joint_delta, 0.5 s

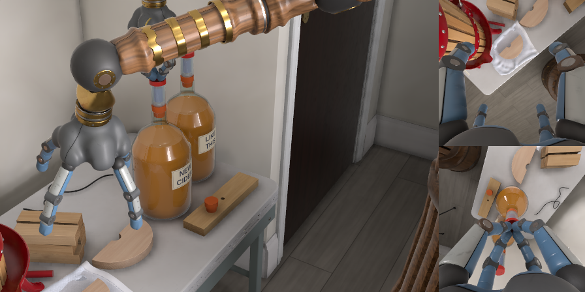R joints -89 -49 92 96 49 -95 56, 532 -599 423, 0 0 -100, 59 -81 0, 9, tips 0 -14 177, 14 0 177, 0 15 177, -14 0 177. L joints -78 65 104 93 -51 -73 34, 644 -91 418, 17 -17 -97, -55 -84 5, 195, tips 0 110 179, 110 0 179, 0 -110 179, -110 0 179. Torso joints 529. Camera 456 842 1084, -5 -85 -52, -100 5 1

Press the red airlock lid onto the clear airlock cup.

R496505495483495513494507t500495503i505500503m500503503r495500503 L502500498495497501504500 T499
